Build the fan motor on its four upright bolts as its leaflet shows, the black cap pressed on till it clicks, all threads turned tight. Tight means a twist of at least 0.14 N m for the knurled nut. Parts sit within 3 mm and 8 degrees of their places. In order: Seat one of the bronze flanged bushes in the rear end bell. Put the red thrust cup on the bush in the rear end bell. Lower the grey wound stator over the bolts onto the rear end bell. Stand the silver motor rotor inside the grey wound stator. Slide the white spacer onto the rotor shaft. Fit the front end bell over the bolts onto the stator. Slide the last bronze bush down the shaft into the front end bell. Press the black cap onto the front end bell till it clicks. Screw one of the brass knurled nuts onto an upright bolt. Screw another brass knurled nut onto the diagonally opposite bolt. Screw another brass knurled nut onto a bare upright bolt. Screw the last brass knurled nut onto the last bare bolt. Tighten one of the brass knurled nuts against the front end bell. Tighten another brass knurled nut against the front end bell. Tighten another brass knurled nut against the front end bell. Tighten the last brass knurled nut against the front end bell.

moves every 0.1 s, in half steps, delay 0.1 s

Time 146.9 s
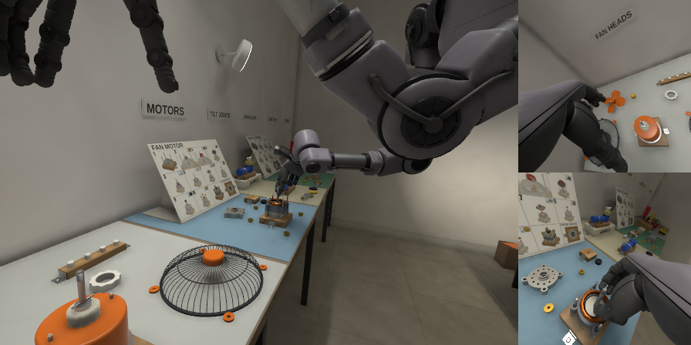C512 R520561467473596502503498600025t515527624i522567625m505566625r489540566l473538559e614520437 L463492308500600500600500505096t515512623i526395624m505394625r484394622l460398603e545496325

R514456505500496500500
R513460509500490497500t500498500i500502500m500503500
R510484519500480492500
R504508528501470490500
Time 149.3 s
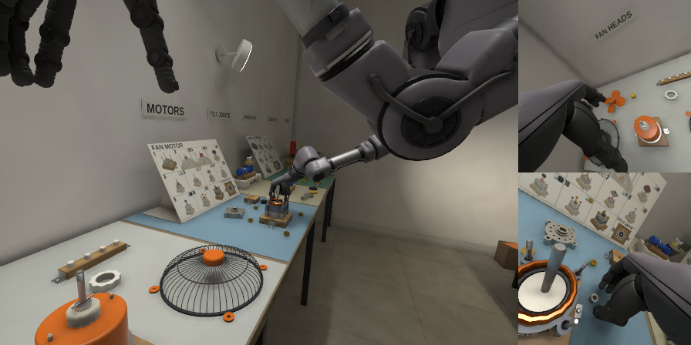C512 R522581489500600500425500566029t515525624i522569625m505569625r489540566l473538559e618504463 L463492308500600500600500505096t515512623i526395624m505394625r484394622l460398603e545496325

R493528499t500501500i500499500
R497526500t501505499i500498499r500500499
R500516500t500501500i500499500r500499500
hold
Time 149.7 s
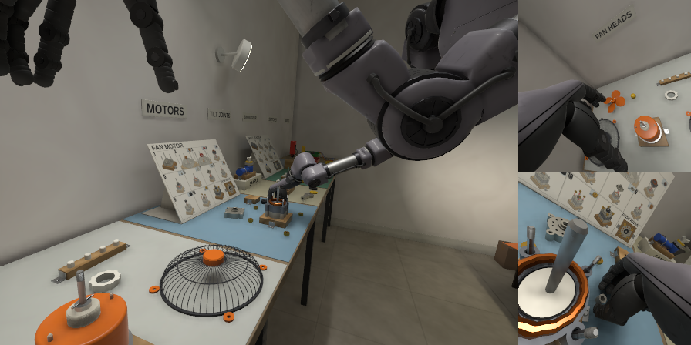C512 R521586489500600500425500566026t515527624i522567625m505568625r489540566l473538559e615509458 L463492308500600500600500505096t515512623i526395624m505394625r484394622l460398603e545496325

Rt500504500i500498500m500498500r500500499l500500499
Rt500500501i500499500m500499500r500501500l500499500
Rt500503500i500496500m500496500
Rt500504500i500496500m500496500r500500501l500500501
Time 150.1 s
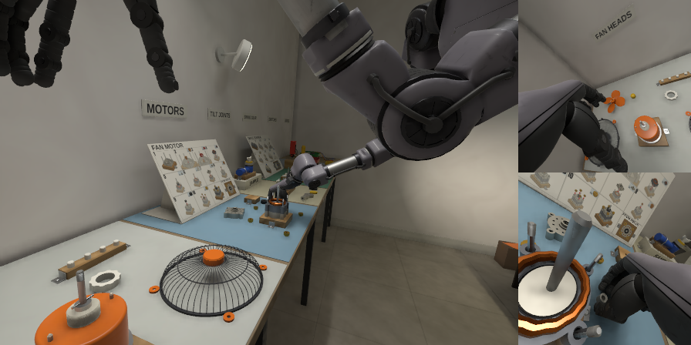C512 R521587489500600500425500566022t515530624i522566625m505567625r489540565l473538559e615509458 L463492308500600500600500505096t515512623i526395624m505394625r484394622l460398603e545496325

Rt500505500i500495500m500496500
Rt500504500i500495500m500496500
Rt500504500i500495500m500496500
Rt500504500i500495500m500496500
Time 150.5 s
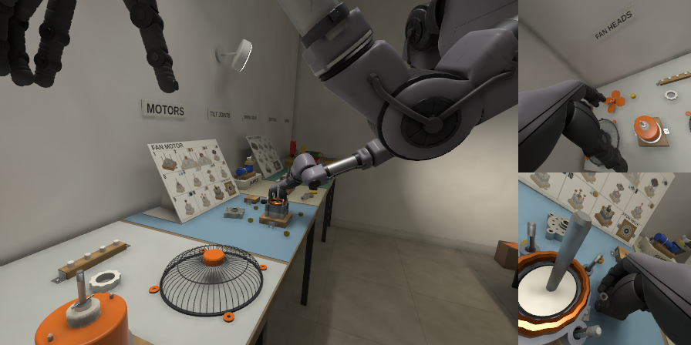C512 R521587489500600500425500566012t515534624i522560625m505562625r489540566l473538560e615509458 L463492308500600500600500505096t515512623i526395624m505394625r484394622l460398603e545496325

Rt500500499m500496500
Rt501505498i500498499m500499499r500500499l500500499
Rt501511496i500496498m500497498r500500497l500500497
Rt502517495i500495498m500496498
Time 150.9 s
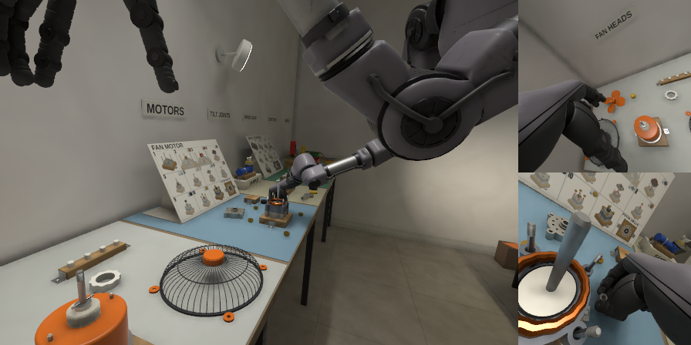C512 R521587489500600500425500566010t515534624i521557625m505560625r489540566l473538559e615509458 L463492308500600500600500505096t515512623i526395624m505394625r484394622l460398603e545496325

Rt501514496i500494498m500495498r500500497l500500497
Rm500494497r500500497l500500498
Rt501511496i499493497m500493497r500500497l500500498
Rr500500497l500500498
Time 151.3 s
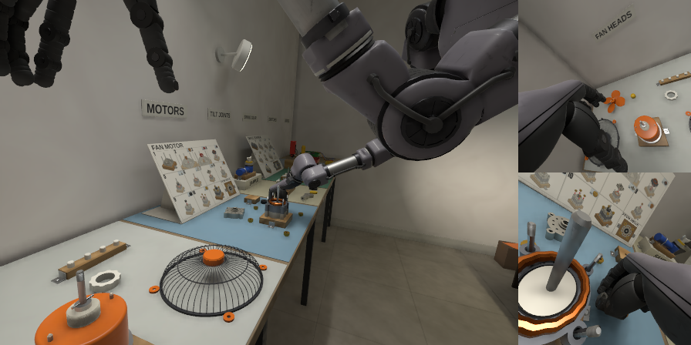C512 R521587489500600500425500566007t515537624i521558625m505560625r489540562l473538556e615509458 L463492308500600500600500505096t515512623i526395624m505394625r484394622l460398603e545496325

R500498500
R500484500t501512496r500501497l500501498
R501466499
R500446492499498499500
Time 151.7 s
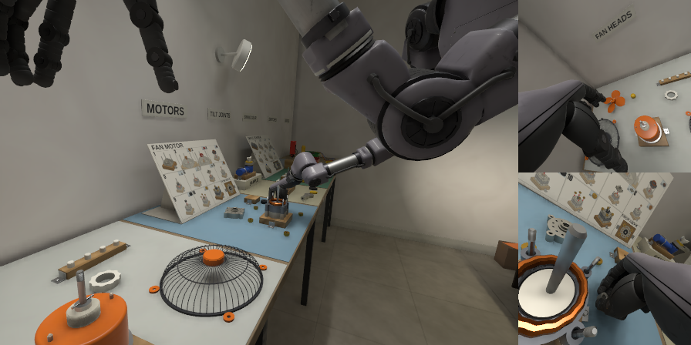C512 R521584489500600500425500566007t515536624i521557625m505560625r488541558l473538553e615509459 L463492308500600500600500505096t515512623i526395624m505394625r484394622l460398603e545496325

R500432482499496499500r500501498l500501498
R500420473500494500500
R500416470500494500500
R499416465500494500500
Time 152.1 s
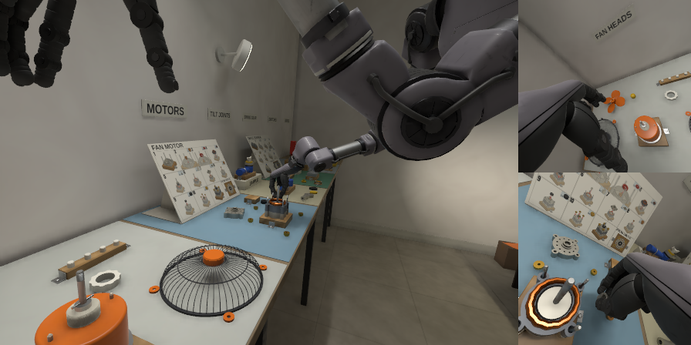C512 R521569485500600500423500564007t515536624i521557625m505560625r488542556l472539551e619500467 L463492308500600500600500505096t515512623i526395624m505394625r484394622l460398603e545496325

R500418457500492500500
R501430448499490499500
R500448446499488499500
R499466451499490499500
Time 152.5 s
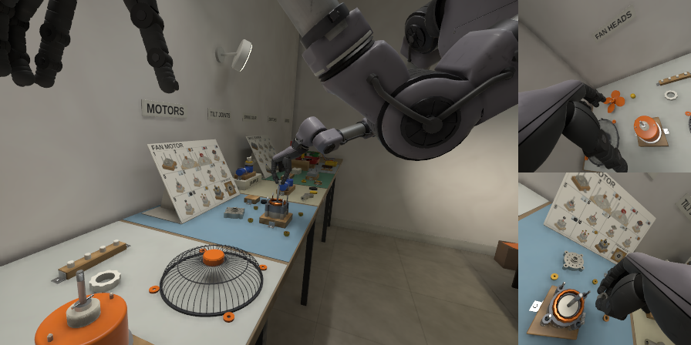C512 R521552475500600500419500559007t515536624i521557625m505560625r488542556l472539551e620487479 L463492308500600500600500505096t515512623i526395624m505394625r484394622l460398603e545496325

R501482463500494500500
R499494480500496500500
hold
R499500501
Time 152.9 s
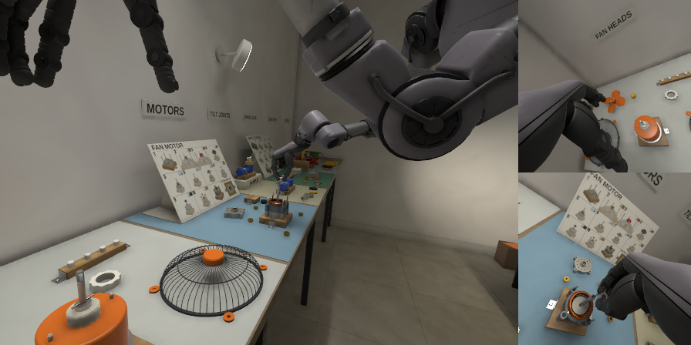C512 R521549468500600500417500555007t515536624i521557625m505560625r488542556l472539551e621488477 L463492308500600500600500505096t515512623i526395624m505394625r484394622l460398603e545496325

hold
hold
hold
R493506493501500501500
R487514488504500501500
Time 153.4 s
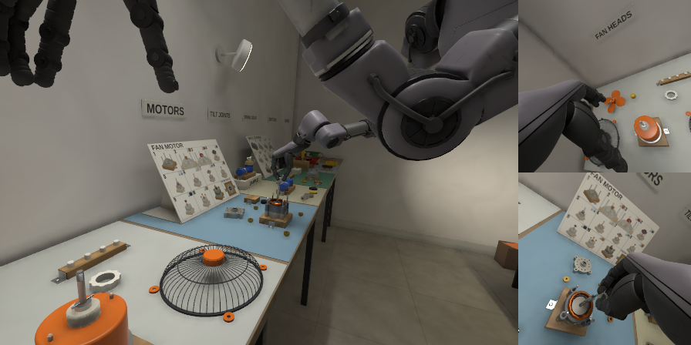C512 R521549468500600500417500555007t515536624i521557625m505560625r488542556l472539551e621488477 L463492308500600500600500505096t515512623i526395624m505394625r484394622l460398603e545496325

R489518485
R495516493
R500516500501500501500
R500520500
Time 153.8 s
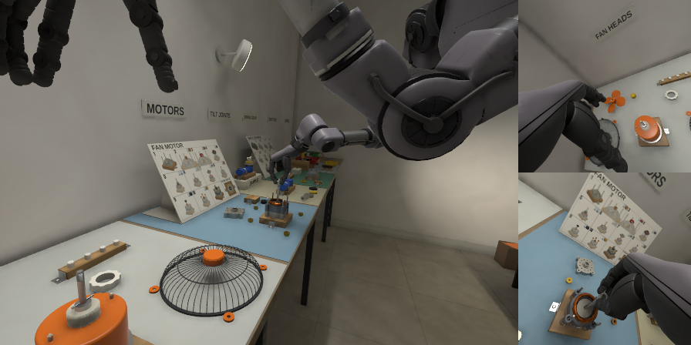C512 R519552466499600502417499555007t515536624i521557625m505560625r488542556l472539551e621500467 L463492308500600500600500505096t515512623i526395624m505394625r484394622l460398603e545496325

R500532500
R500542500
R500548500
R500550500
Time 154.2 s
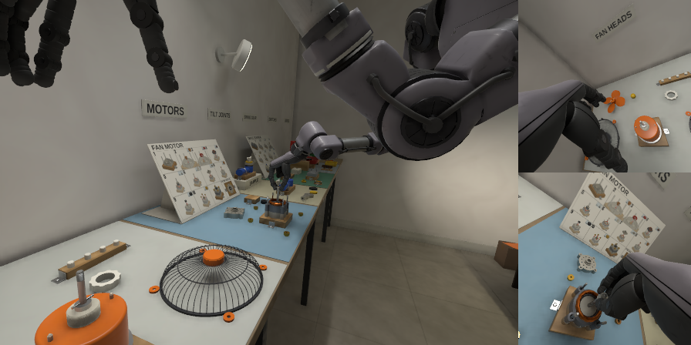C512 R519559467499600502417498555007t515536624i521557625m505560625r488542556l472539551e622505461 L463492308500600500600500505096t515512623i526395624m505394625r484394622l460398603e545496325

R500546500
R500538500
R500522500
hold
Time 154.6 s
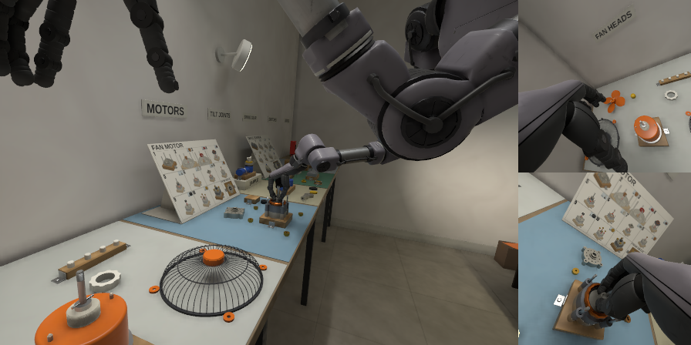C512 R519568466499600502417498555007t515536624i521557625m505560625r488542556l472539551e621510453 L463492308500600500600500505096t515512623i526395624m505394625r484394622l460398603e545496325

hold
hold
Rt501509498i500496499m500495498r500501500l500501500
Rt500503499i500499499m500498499
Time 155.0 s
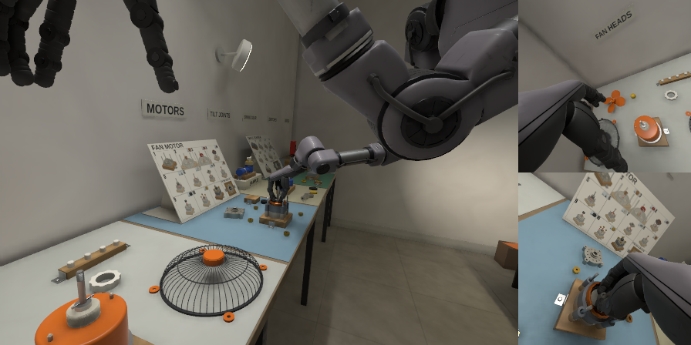C512 R519569466499600502417498555007t515536624i521557625m505560625r488542556l472539551e621511453 L463492308500600500600500505096t515512623i526395624m505394625r484394622l460398603e545496325

Rt500500499i500501500m500501500r500499500l500499500
Rt500499500r500499500l500499500
Ri500501500m500501500
Rt500499500i500501500m500501500
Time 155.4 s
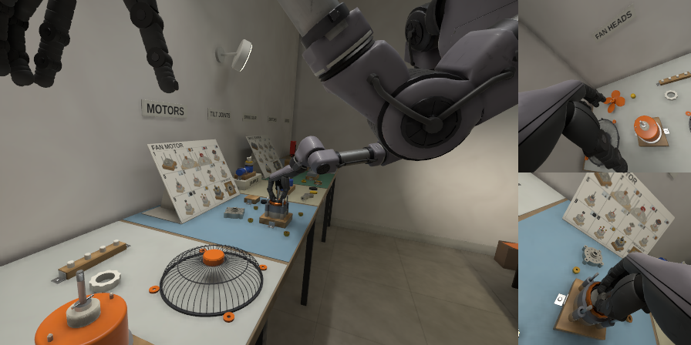C512 R519569466499600502417498555011t515534624i521559625m505561625r488542556l472539551e621511453 L463492308500600500600500505096t515512623i526395624m505394625r484394622l460398603e545496325

Rt500498500i500503500m500503500
Rt500496500i500504500m500504500
Rt500497500
Ri500501500m500503500
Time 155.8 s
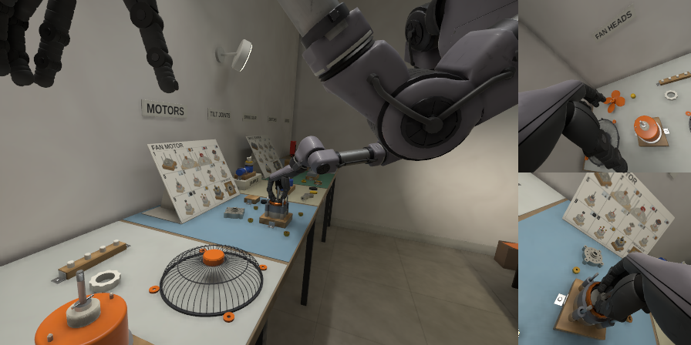C512 R519569467499600502417498555015t515533624i522562625m505563625r488542556l472539551e621511453 L463492308500600500600500505096t515512623i526395624m505394625r484394622l460398603e545496325

Rt500497500
Rm500503500
Rt500496500m500503501
Rt500496501
hold
Rt500495501m500503502
hold
R501492499m500504502
R501474499t500495501
R500454500
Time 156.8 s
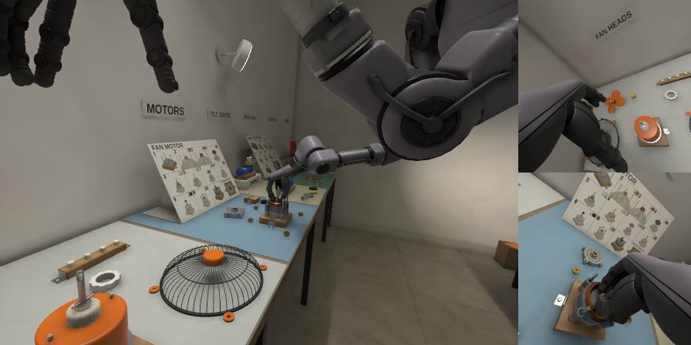C512 R519569466499600502417498555018t515531623i522562625m505566625r488542556l472539551e622510453 L463492308500600500600500505096t515512623i526395624m505394625r484394622l460398603e545496325

R499440501t500500501i500501500m500498499r500499503l500499503
R499436501t500501500i500502500m500497499r500499505l500499505
R499434501r500499505l500499505
R492454503496508502500t500497500i501506501m500503500r500499506l500499505
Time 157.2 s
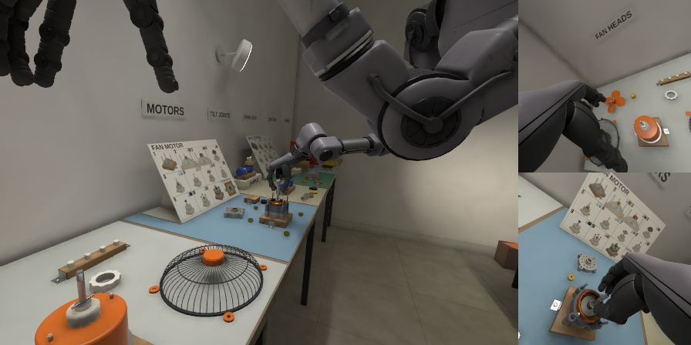C512 R519557467499600502417498555022t515528624i522563625m505566625r488541559l473538554e622504462 L463492308500600500600500505096t515512623i526395624m505394625r484394622l460398603e545496325

R479486508490520505500t500493500i501508501m500507500r500499505
R469514510488528508500t500490500i501511500m500510500r500500504
R468526512489532509500t500488500i501511500m500511500l500500501
R467530513491532510500t500488500i501511500m500511500
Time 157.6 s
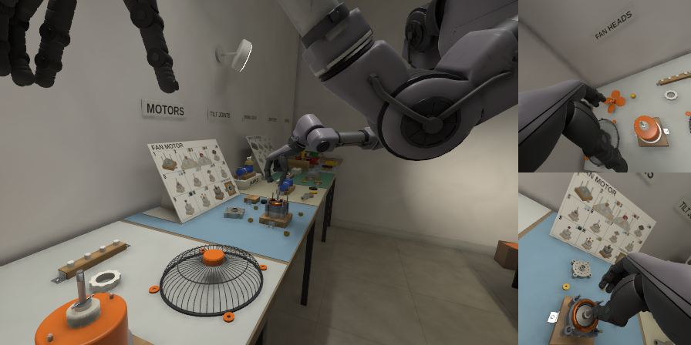C512 R515552468495600497424499565034t515523624i523572626m505572625r489540565l473537559e618503465 L463492308500600500600500505096t515512623i526395624m505394625r484394622l460398603e545496325

R467530513489532512500t500488500i501511500m500511500
R468530512489532512500t500489500i501511500m500511500
R468530512491532513500t500489500i501511500m500511500
R467530510492534515500t500489500i501511500m500511500
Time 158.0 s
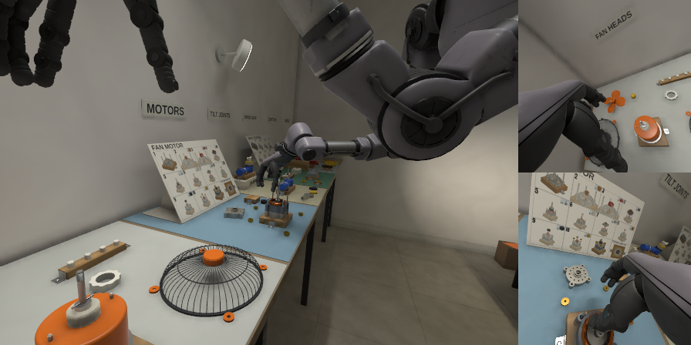C512 R507559471486599491443499582063t515508624i524586626m505586625r489540566l473537559e611512455 L463492308500600500600500505096t515512623i526395624m505394625r484394622l460398603e545496325

R467530510494534513500t500491500
R468530512494532513500
R468530512494532516500
R468530512497532516500
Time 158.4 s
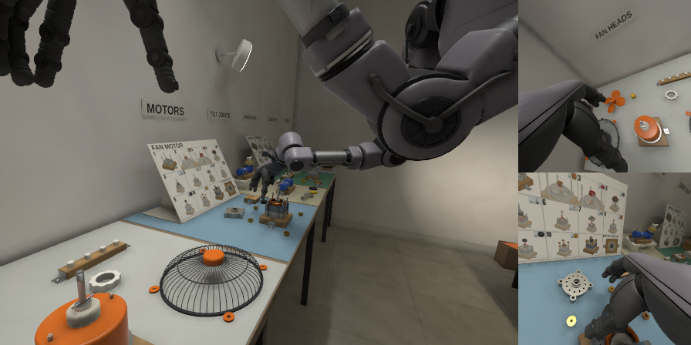C512 R499565473473596490465500594085t515496624i525597626m505597625r489540566l473537559e603517446 L463492308500600500600500505096t515512623i526395624m505394625r484394622l460398603e545496325

R467530510497534516500
R466530508497532516500
R471528509499530516500
R475522507499524513500
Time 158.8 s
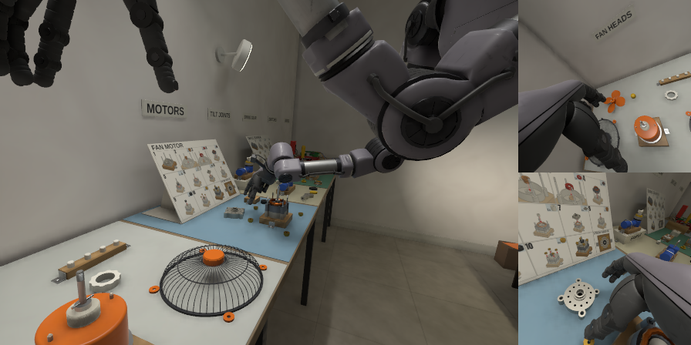C512 R492572475460592495489501599086t515496624i525597626m505597625r489540566l473537559e594520439 L463492308500600500600500505096t515512623i526395624m505394625r484394622l460398603e545496325

R483516504500518508500
R489510503500510506500
R497506500500504503500
hold
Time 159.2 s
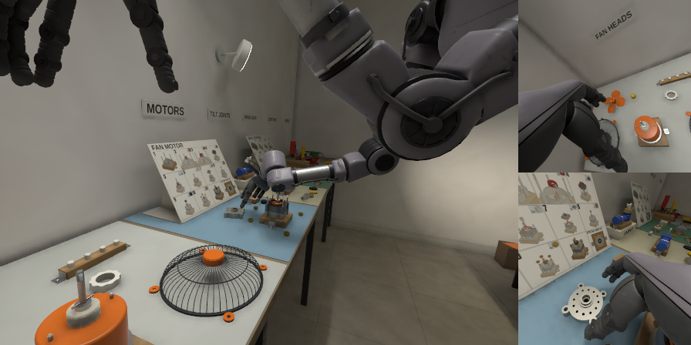C512 R487576477453588501503501600086t515496624i525597626m505597625r489540566l473537559e588521434 L463492308500600500600500505096t515512623i526395624m505394625r484394622l460398603e545496325

hold
hold
R486510501501502499500
R473522503
